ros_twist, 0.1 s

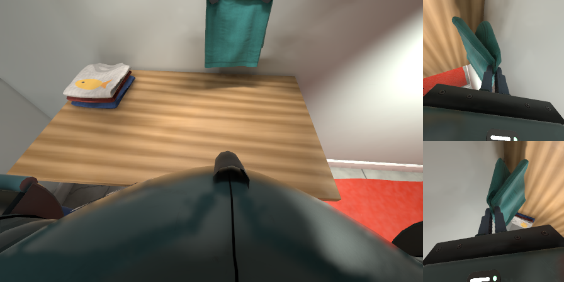R 603 -83 1061, 51 49 -71, -81 -1 -59, 7. L 598 45 1058, 52 -46 -72, 81 0 59, 7. Base. Head 5 56. Camera 100 6 1172, 56 5 -83, 9 -100 0

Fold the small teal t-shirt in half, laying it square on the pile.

right_twist: {linear: {x: 0.000, y: 0.000, z: 0.000}, angular: {x: 0.00, y: 0.00, z: 0.00}}
right_gripper: {position: 0.006}
left_twist: {linear: {x: 0.003, y: -0.004, z: 0.005}, angular: {x: 0.00, y: 0.00, z: 0.00}}
left_gripper: {position: 0.006}
cmd_vel: {linear: {x: 0.000, y: 0.000}, angular: {z: 0.00}}
head: {pan: 0.00, tilt: 0.00}
